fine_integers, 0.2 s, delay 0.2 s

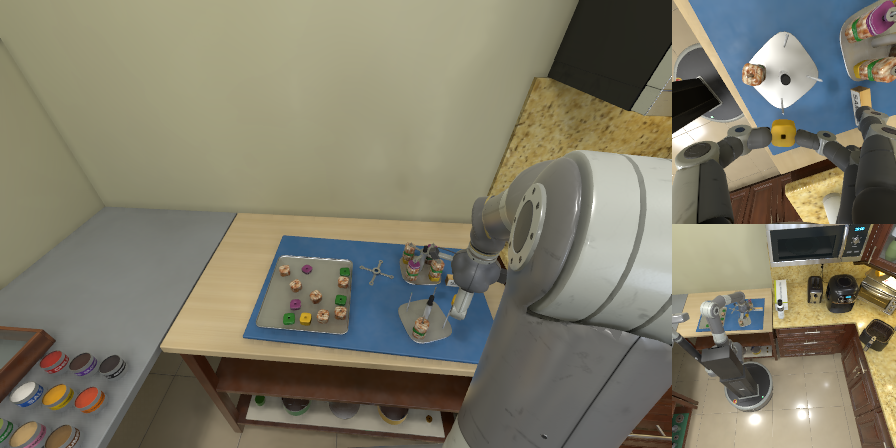R 452 -178 149, 4 -2 -100, 84 -54 4, 27, tips 0 -27 158, 30 101 174, 0 23 160, -30 102 173. Base. Head -2 39. Camera 26 154 753, 78 -3 -63, -4 -100 0
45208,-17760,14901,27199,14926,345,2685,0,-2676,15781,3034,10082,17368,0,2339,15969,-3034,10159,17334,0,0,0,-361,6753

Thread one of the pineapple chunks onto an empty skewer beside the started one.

45799,-16957,12510,27199,14920,333,1241,0,-2416,15666,3034,10044,17388,0,1909,15807,-3034,10121,17354,16,0,2,-361,6753
